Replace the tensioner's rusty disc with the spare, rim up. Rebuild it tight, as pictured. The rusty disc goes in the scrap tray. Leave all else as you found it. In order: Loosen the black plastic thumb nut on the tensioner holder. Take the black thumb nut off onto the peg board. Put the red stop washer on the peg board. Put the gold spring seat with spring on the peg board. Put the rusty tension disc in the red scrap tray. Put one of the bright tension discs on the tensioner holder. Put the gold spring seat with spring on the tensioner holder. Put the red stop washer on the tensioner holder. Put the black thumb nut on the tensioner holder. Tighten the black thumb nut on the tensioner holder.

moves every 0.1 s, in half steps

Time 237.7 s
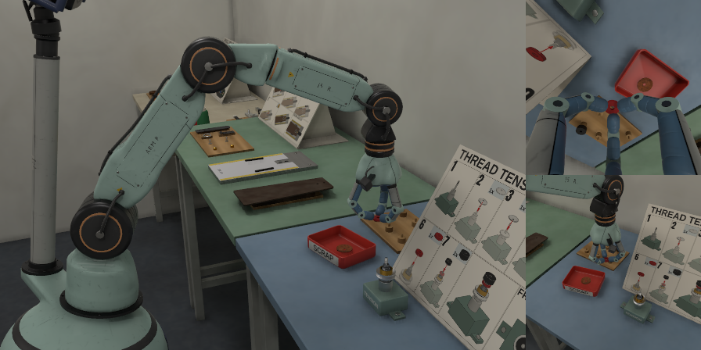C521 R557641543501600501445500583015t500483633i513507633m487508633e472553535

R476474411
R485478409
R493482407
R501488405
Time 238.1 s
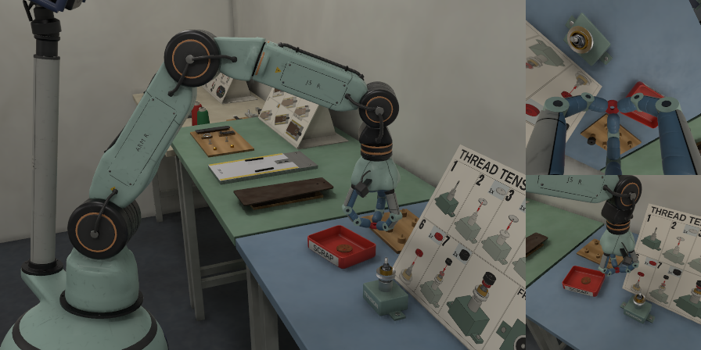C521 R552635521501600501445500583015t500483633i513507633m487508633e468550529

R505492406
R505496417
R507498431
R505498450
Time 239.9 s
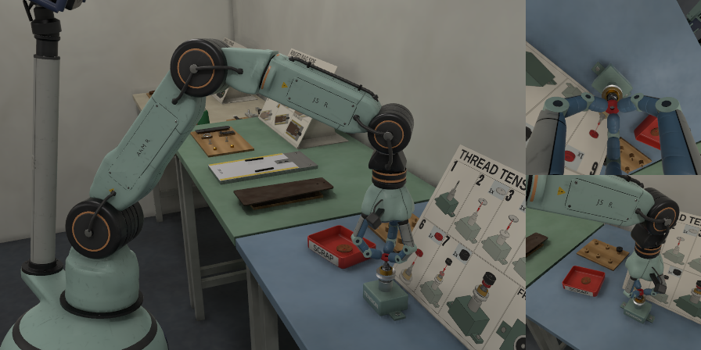C521 R553640499500600500445500583015t500483633i513507633m487507633e473553521

R500516500
R500516500
R500510500
hold
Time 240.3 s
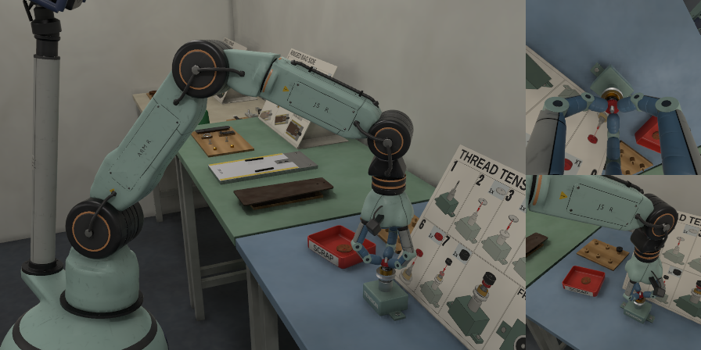C521 R553643499500600500445500583015t500483633i514507633m487507632e474553521

hold
R500500500t500505497i494497496m505496496
Rt500502499i498499499m502498499
Rt500499500i501501500m499501500
Rt500496500i503502500m497502500
Rt500494500i505503500m495503500
Ri506504500m494504500
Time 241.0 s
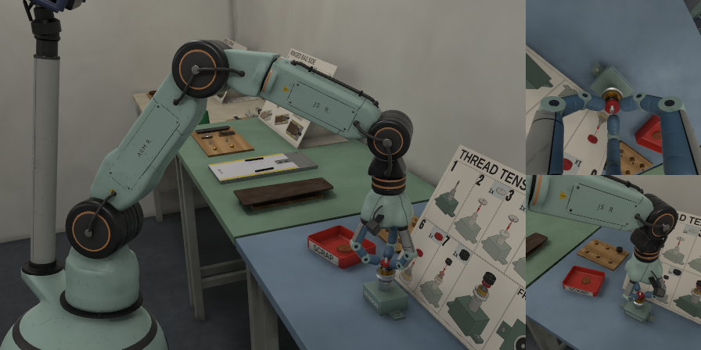C521 R553643499500600500445500583024t500478633i517509633m484509632e474553521

Rt500498500
hold
hold
Rm499500500
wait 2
R500490500
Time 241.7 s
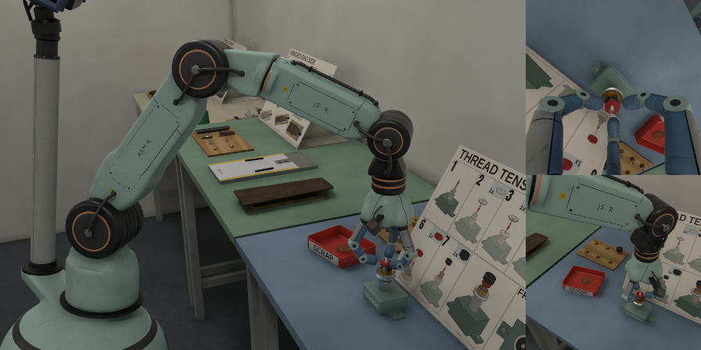C521 R553643499500600500445500583030t500477633i520511633m480511633e474553521

R500476502t500497500i502502500m497502500
R499464513
R497460530i502501500m498501500
R493470561
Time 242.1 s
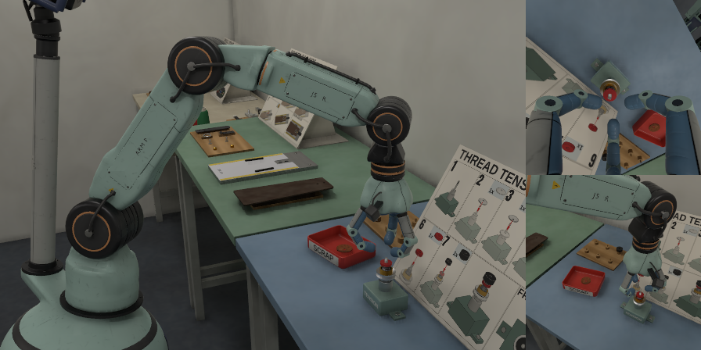C521 R553636502500600500445500583035t500474633i522513633m478513633e471551523

R494484590
R498500607
R503510612
R514516604
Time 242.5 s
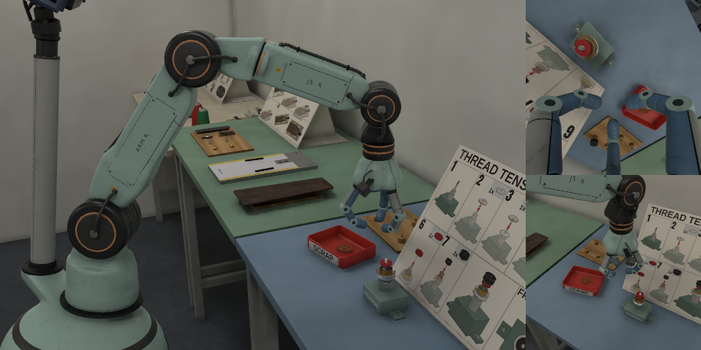C521 R552635524500600500445500583036t500474633i523513633m478513633e468550530

R524518597
R539520591
R554522582
R566524575
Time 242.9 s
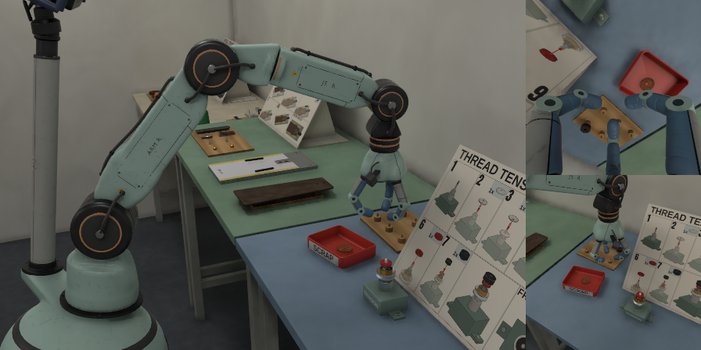C521 R559638541500600500445500583036t500474633i523513633m478513633e476557536

R579524568
R588524560
R590526551
R577528540
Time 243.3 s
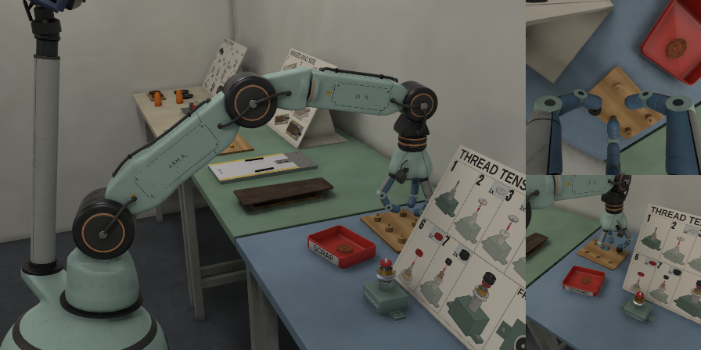C521 R578644557499600500445500583036t500474633i523513633m478513633e493577541

R562528529
R547526518
R529524510
R515520505500500500500e523584501
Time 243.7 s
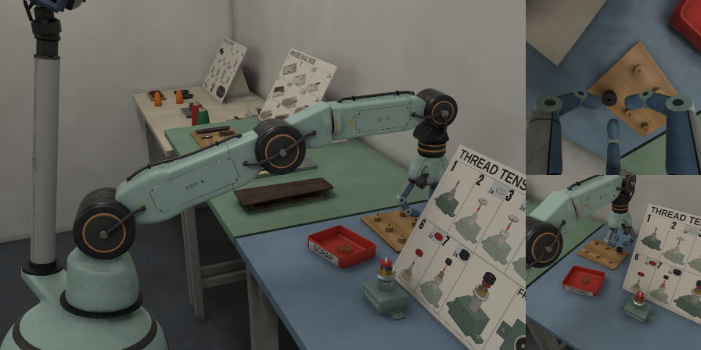C521 R588650561500600500445500583036t500474633i523513633m478513633e504600543

Re512552499
R502504500
hold
hold
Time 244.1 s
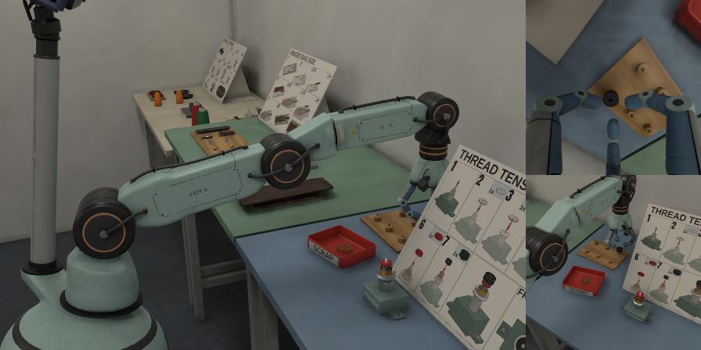C521 R589651562500600500445500583036t500474633i523513633m478513633e506607543

hold
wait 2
R502506500
R504516501e496496501
R504528501e494488501
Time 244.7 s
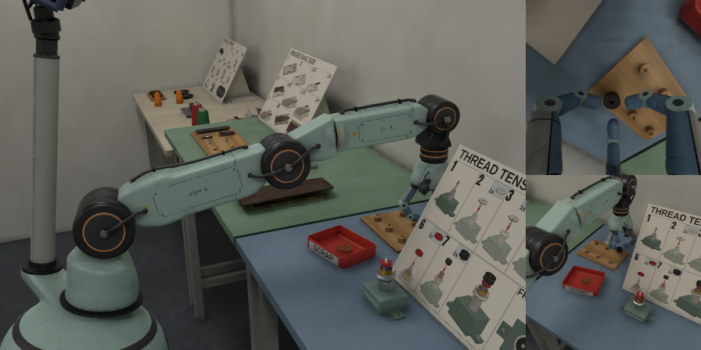C521 R589653562500600500445500583036t500474633i523513633m478513633e506607543

R504534501
R502532500
R502520500
R500508500
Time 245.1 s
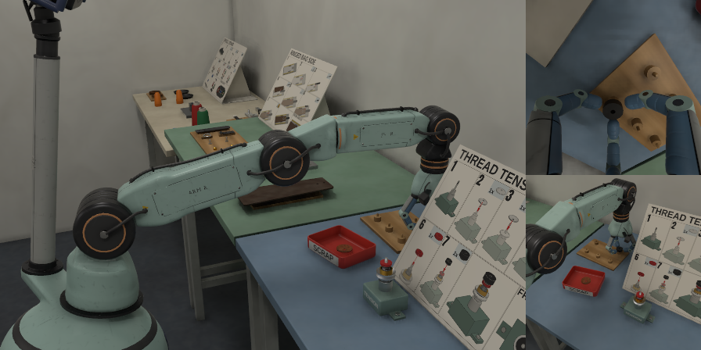C521 R590659562499600500445500583036t500474633i523513633m478513633e506605543

hold
hold
Rt500506500i495498500m504498500
hold
Rt500505500i496498500m504498500
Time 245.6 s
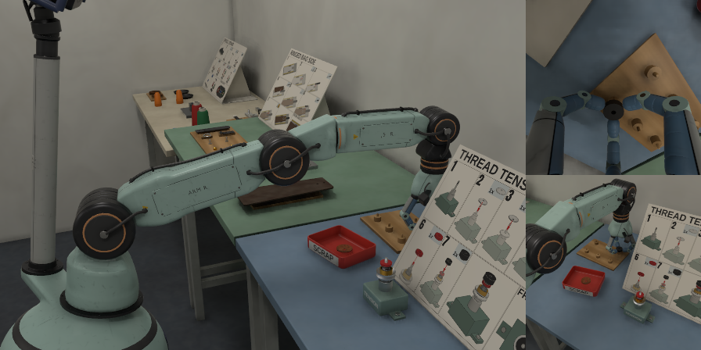C521 R590659562500600500445500583029t500478633i519512633m480512633e506605543

Rt500503500i496497500m504497500
Rt500503500i496497500m504497500
Rt500498500i500499500m504497500
Rt500501498i497498498m503499498
Rt500503497i494497496m505498496
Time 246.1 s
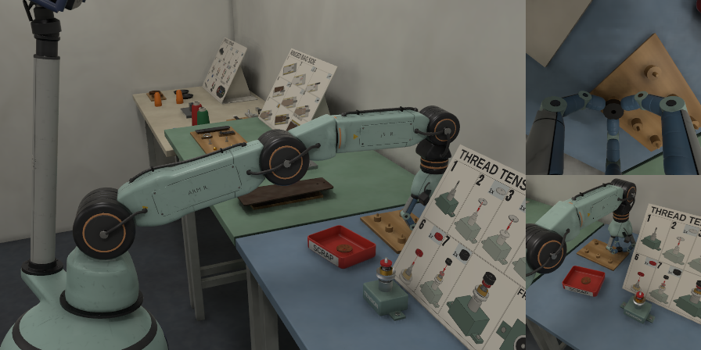C521 R590659562500600500445500583024t500479633i518510633m483509633e506605543

Rt500505497i493497496
Rt500504498
hold
Rt500503499i495497497
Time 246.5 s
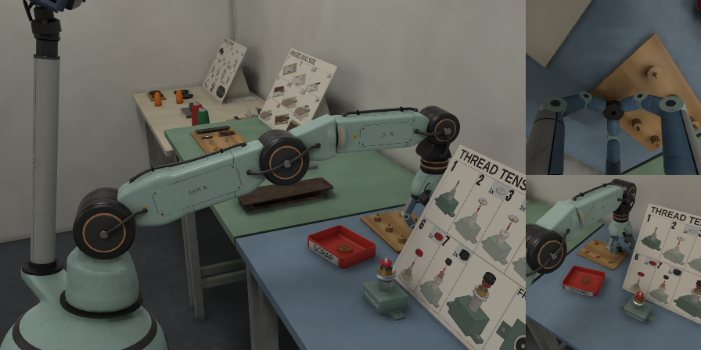C521 R590659562500600500445500583022t500480632i517509632m483509632e506605543

hold
hold
R500494500
R500488500
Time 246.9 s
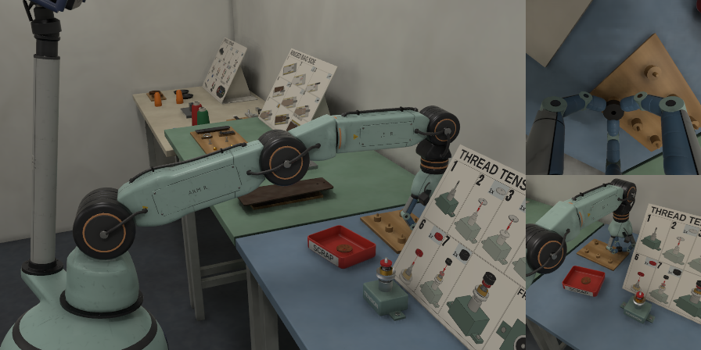C521 R590659562500600500445500583022t500480632i517509632m483509632e506605543

R500480500
R498474500
R494470499
R485464499
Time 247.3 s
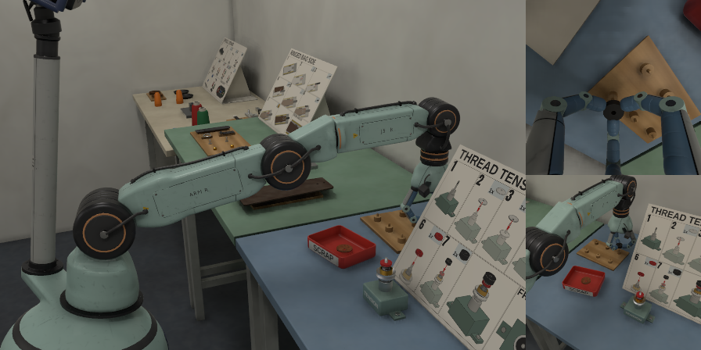C521 R589653562500600500445500583022t500480632i517509632m483509632e506606543

R469466497
R452470497
R441470495t500504497i493496495m506496496
R428474490i492496495m507496496
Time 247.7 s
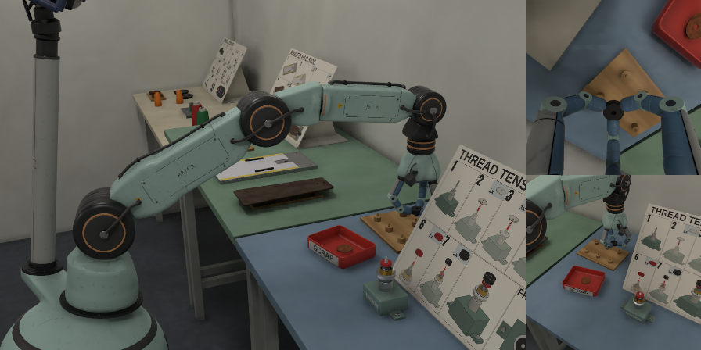C521 R580647561500600500445500583022t500480632i517509632m483509632e496581543

R412476481
R405478472t500504498
R410480465
R429482457
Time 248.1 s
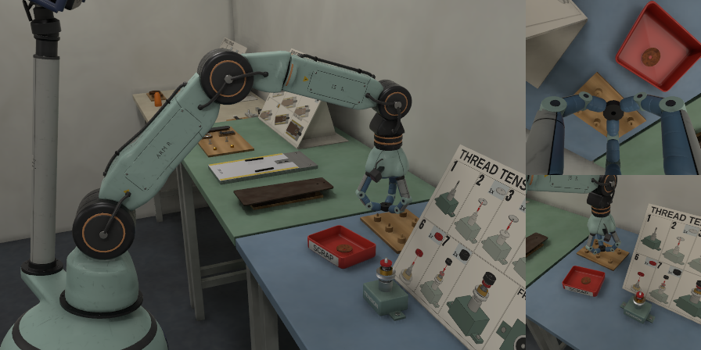C521 R561642556501600500445500583022t500480632i516509632m483509632e478559541

R443482449
R461484439
R472484433
R483484426t500503499i494496497m506497497
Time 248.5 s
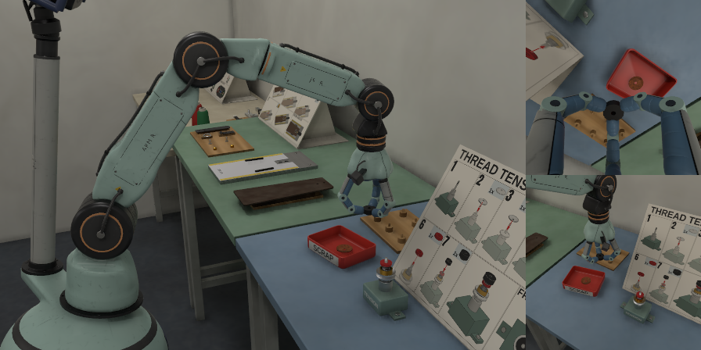C521 R552638543500600500445500583022t500480632i516509632m483509632e469551536

R489484425i495497497m505498497
R492486422m504498498
R495486417t500503499
R501490416
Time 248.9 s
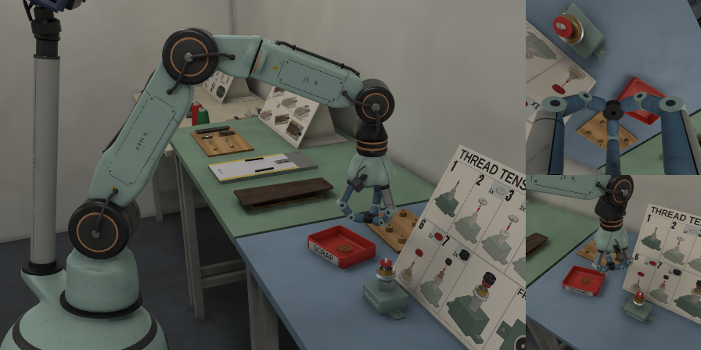C521 R550635526500600500445500583022t500480632i517509632m483509632e467549531

R507494414
R509498416
R510498426
R508498437500500500500
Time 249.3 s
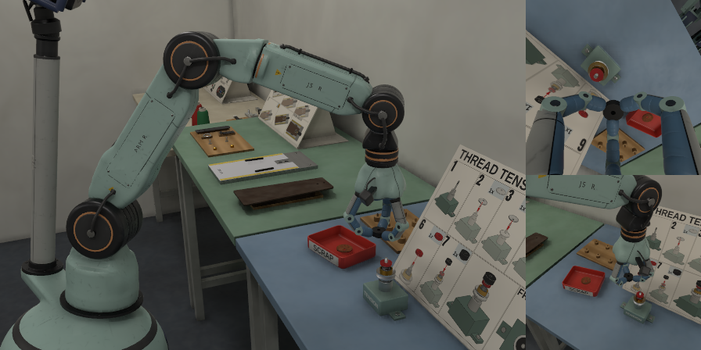C521 R551634510500600500445500583022t500480632i516509632m483509632e469550525

R509498449
R508500461
R504502474
R503500485
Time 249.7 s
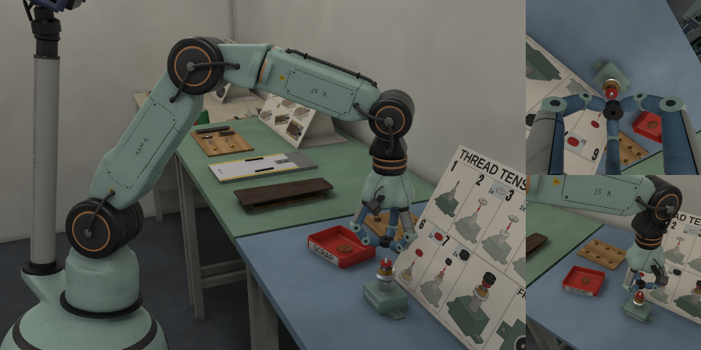C521 R553634499500600501445499583022t500480632i516509632m483509632e472552521

hold
R500500500
hold
hold
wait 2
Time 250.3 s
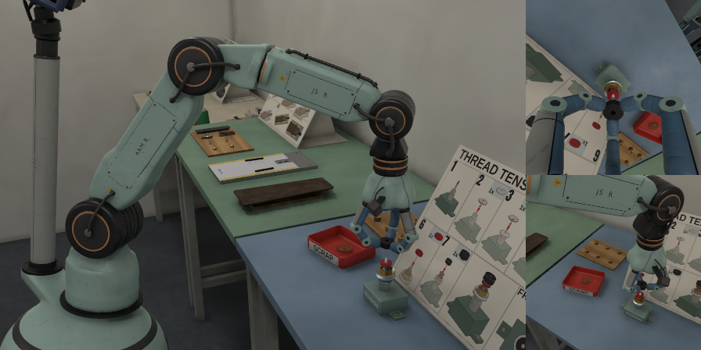C521 R553634498500600500445500583022t500480632i516509632m483509632e472552521

R500512500
R500524500
R500528500
R500524500
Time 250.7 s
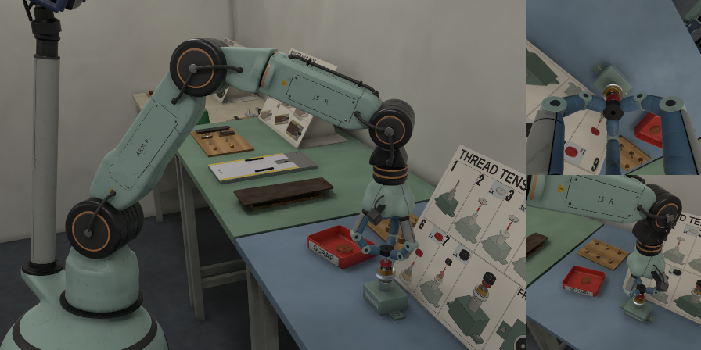C521 R553638498500600500445500583022t500480632i516509632m483509632e473552521

R500520500
R500514500
hold
hold
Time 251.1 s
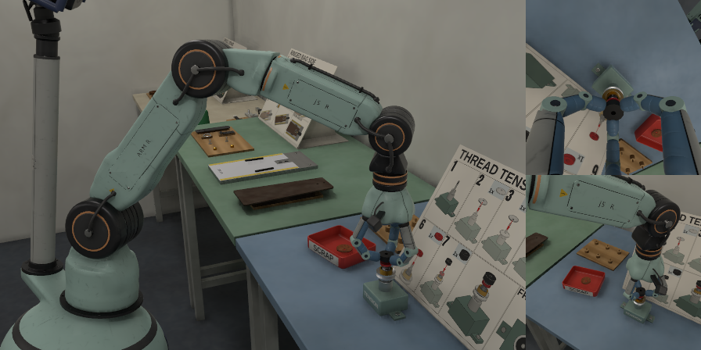C521 R553641498500600500445500583022t500480632i516509632m483509632e473553521

R500502502500546498500t500504498i495496497m506497497
R500502502498592498500i494496497
R500500500498608500500t500505497i493496496m506496496
R502500500500612500500i492497496m507496496
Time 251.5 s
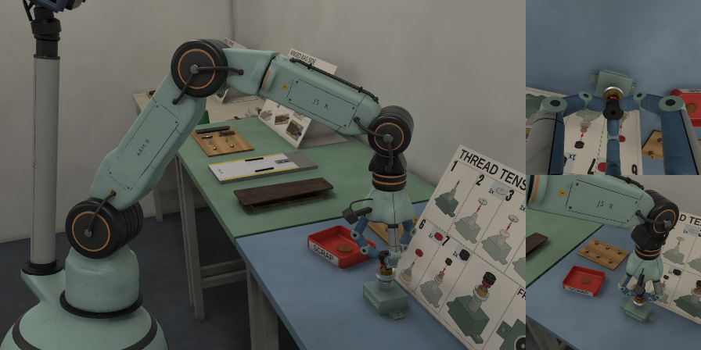C521 R553641498500600500506500600022t500480632i517508632m484509632e473553521

R502500500500610500500t500506497
R502500500500608500500i491496495
R502500500500608500500m507495495
R502500500498610500500
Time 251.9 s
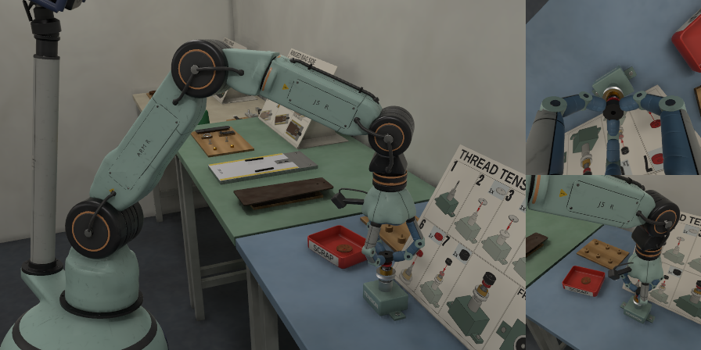C521 R553641498500600500577500564022t500480632i517508632m484509632e473553521

R502500500498612500500
R502500500500612500500
R502500500500610498500
R502500500498610498500
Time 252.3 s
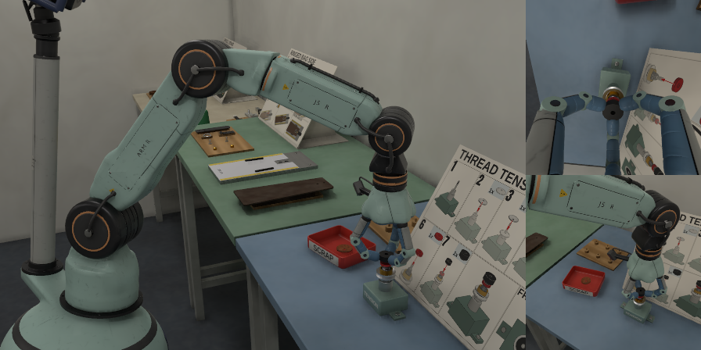C521 R553641498500600500599500486021t500480632i517508632m484508631e473553521

R502500500498610500500
R502500498500610500500i492498496m506495496
R502500498500610500500
R500500498500612498500
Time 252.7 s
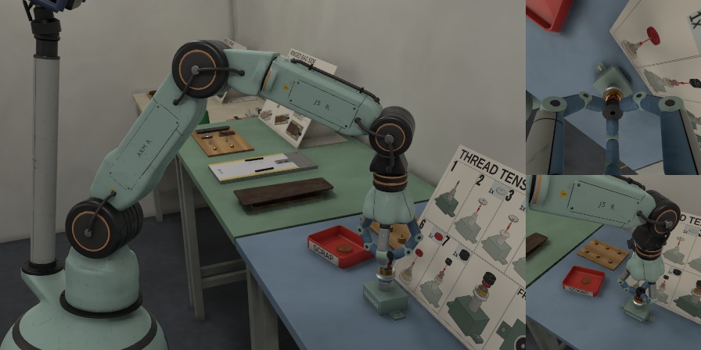C521 R553641498500600500557500417022t500480632i516508632m483508632e474553521

R500500498498608498500
R500500498498610500500
R500500498500612500500
R500500498500612500500
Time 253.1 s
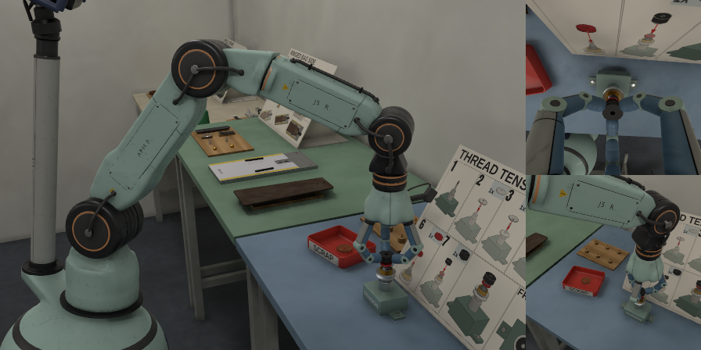C521 R553641498500600500477500403022t500480632i516508632m483508632e473553521

R500500500498608500500
R500500500498610500500
R500500500500612498500
R500500500500610498500
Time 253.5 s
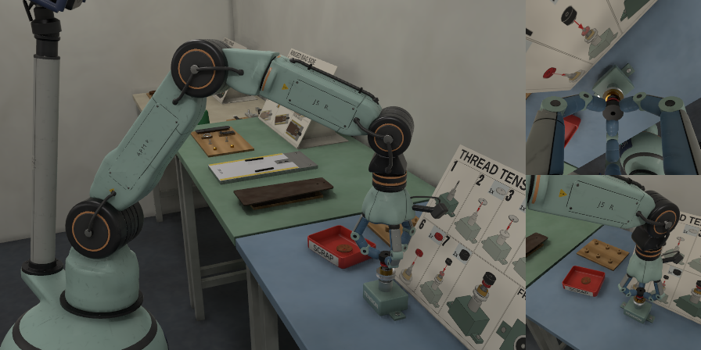C521 R553641498501600500413501450022t500480632i516509632m483508632e473553521

R498500500498610500500
R498500500498604502500t500504497i495497497m506497496
R500500500500562500500t500502499i498499499m502499499
R500500500500514500500t500499500i501501500m499500500
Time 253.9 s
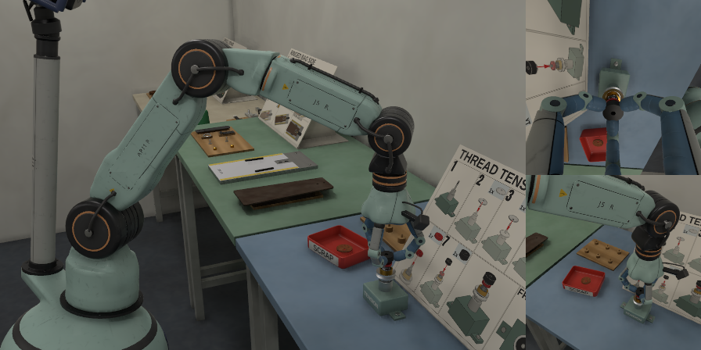C521 R553641498500600500400500506022t500480632i516509632m483509632e473553521

R500500500500456500500t500497500i502502500m497501500
R500500500500410500500t500496500i503502500m496502500
R500500500502392500500
R500500498502390502500i502501500
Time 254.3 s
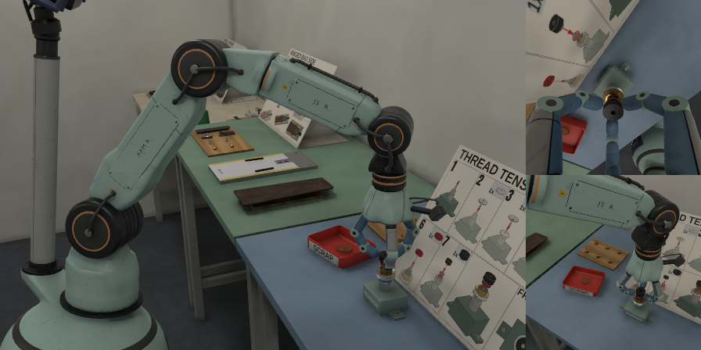C521 R553641498500600500417500445030t500476632i519511632m479510632e473553521

R502500498500390500500i502501500m499501500
R502500500500390500500i502501500m500502500
R500500500502390500500
R500500500502390500500
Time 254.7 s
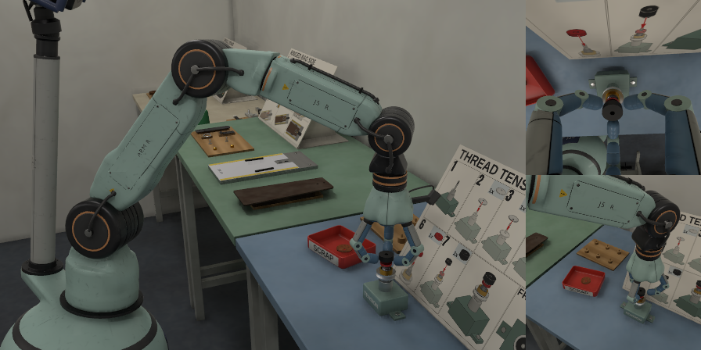C521 R553641498500600500484500401033t500475632i521512632m479512632e473553521

R500500500500390500500
R500500502500388502500i500501500
R502500500502390502500
R502500500502390500500
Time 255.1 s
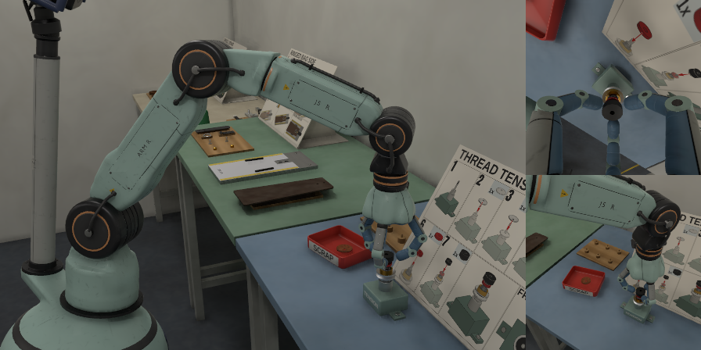C521 R553641498500600500562500422033t500475632i521513632m479512632e474553521

R500500500502390500500
R500500502500388500500
R500500500500388500500
R500500500500388500500
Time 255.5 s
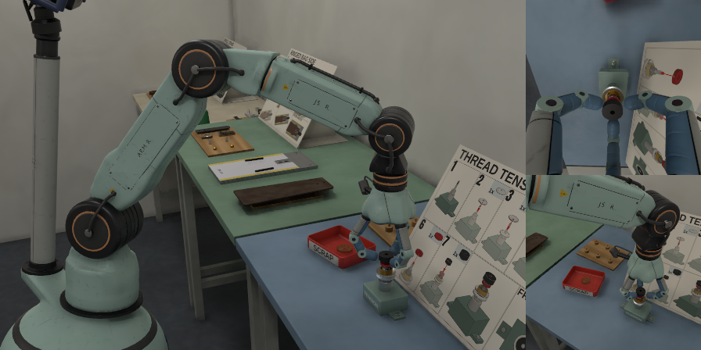C521 R553641498500600500600500494033t500475632i521513632m479512632e473553521

R500500502502388502500
R500500502500390502500
R500500500500388500500
R498500500502390500500
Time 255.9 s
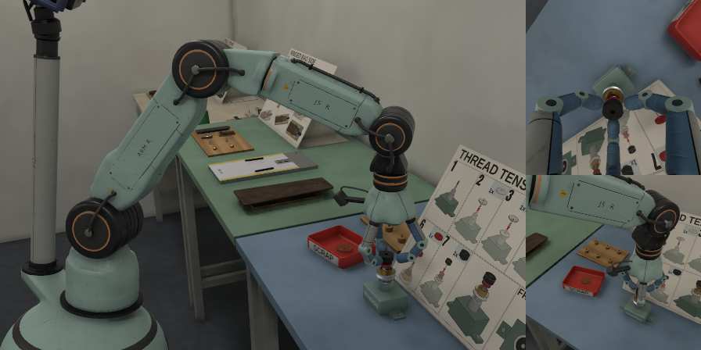C521 R553641498500600500571500570033t500475632i521513632m479512632e474553521

R498500500502390500500
R500500500500390500500
R500500500500388500500
R500500500500390500500
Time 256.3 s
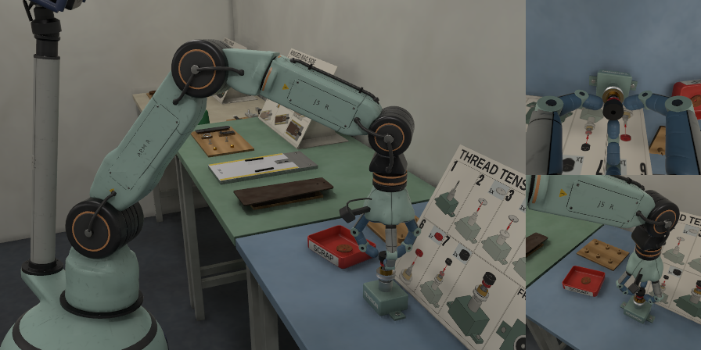C521 R553641498500600500507500600033t500475632i521513632m479512632e473553521

R498500500500388500500
R498500500500388500500
R500500500502392502500
R500500500502398502500
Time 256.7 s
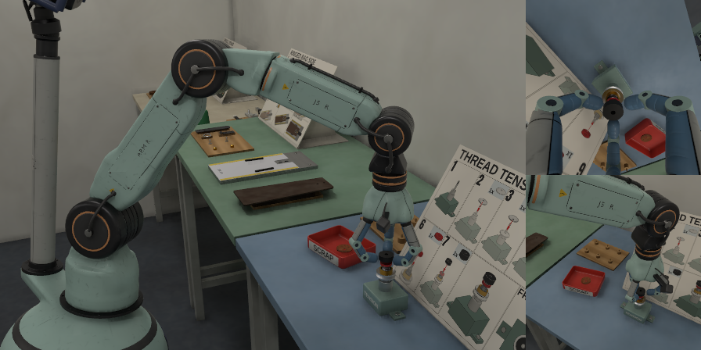C521 R553641498500600500424500565033t500475632i521513632m479512632e473553521

R500500500500434500500
hold
hold
Rt500505500i496497500m504498500
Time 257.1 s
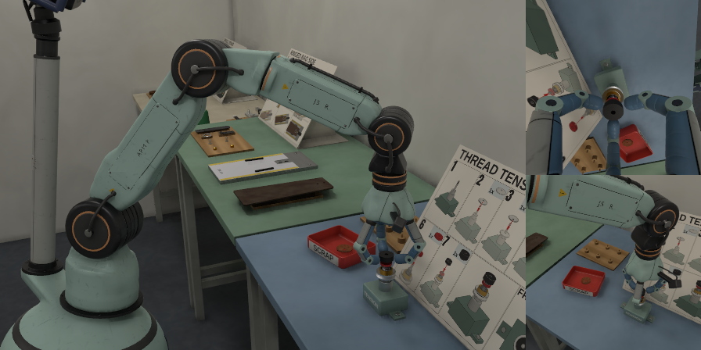C521 R553641498500600500413500549033t500476632i521513632m479512632e473553521

hold
Rm504498500
Rt500503500i496498500m504498500
Rt500498500i496498500m504497500
Rt500500499i498499499m502499499
Rt500503497i495497496m505497496
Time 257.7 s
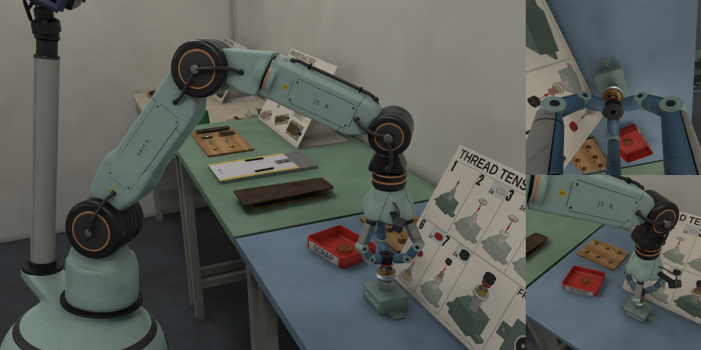C521 R553641498500600500413500550024t500479632i517510633m483510633e473553521

Rt500506497i492495494m508495494
hold
Ri492496495
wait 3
R500500500500542500500
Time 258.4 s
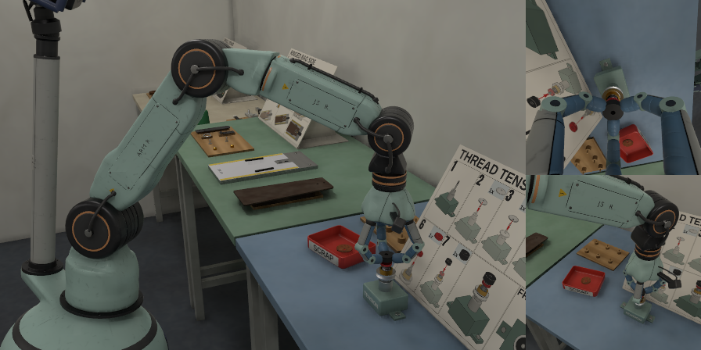C521 R553641498500600500413500550022t500480631i516509632m484509632e473553521

R500500500500586500500
R502500500500604500500
R502500500498604500500
R502500500498604500500
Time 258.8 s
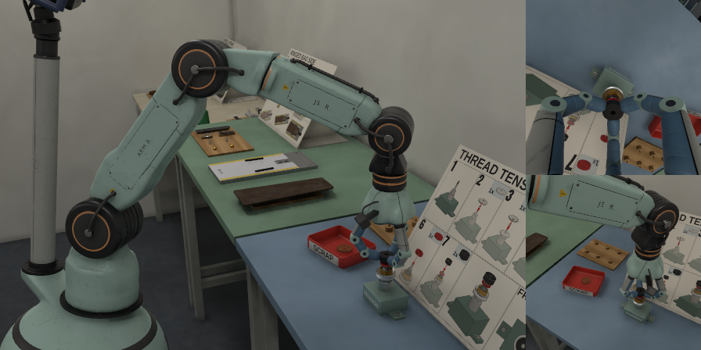C521 R553641498500600500475500597022t500480631i516509632m484509632e473553521

R500500500500602500500
R500500500500604500500
R502500500500606500500
R502500500498604500500
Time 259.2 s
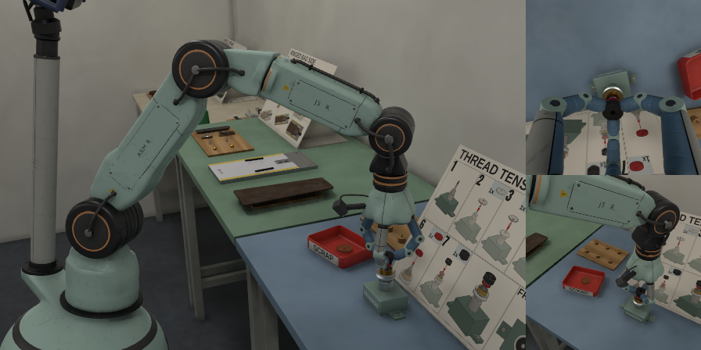C521 R553641498500600500551500586022t500480631i516509632m484509632e474553521

R500498500498602500500
R500500500500604500500
R500500498500604498500
R500500498498604500500
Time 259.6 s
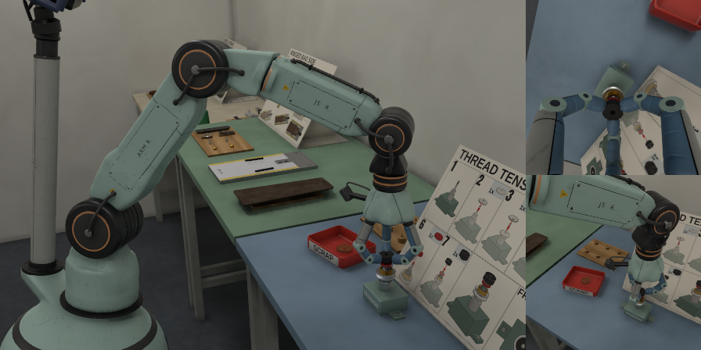C521 R553641498500600500594500535022t500480632i516509632m484509632e474553521

R500500500498602500500
R500500500500602500500
R500498500500602498500
R500500500500604500500
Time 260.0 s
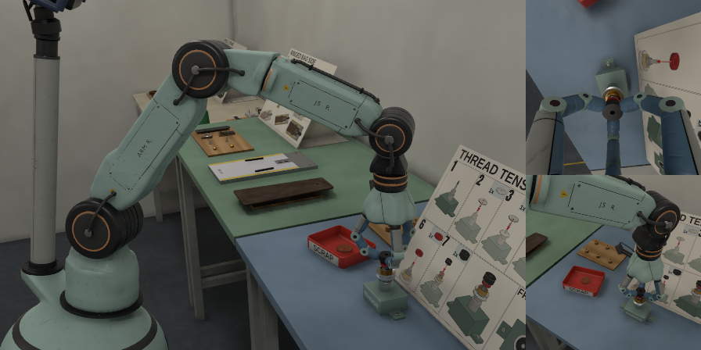C521 R553641498500600500587500451022t500480632i516509631m484509632e474553521

R500500500500604500500
R500500500498602500500
R500500500498602500500t500505497i493497497m507497496
R500500500498606498500
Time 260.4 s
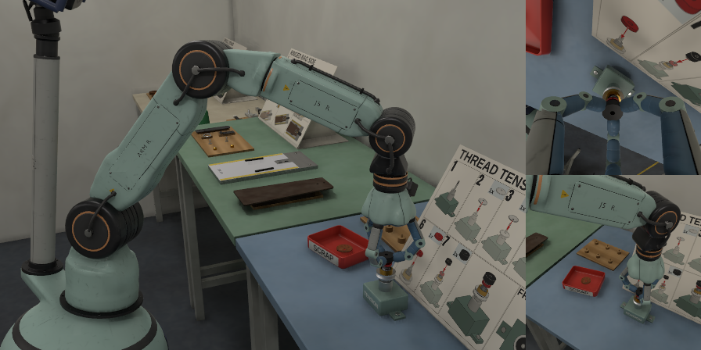C521 R553641498500600500528500404021t500480631i516509632m484509632e474553521

R500500500498604498500
R500498500500604500500
R500500500500604500500
R500500500498604500500
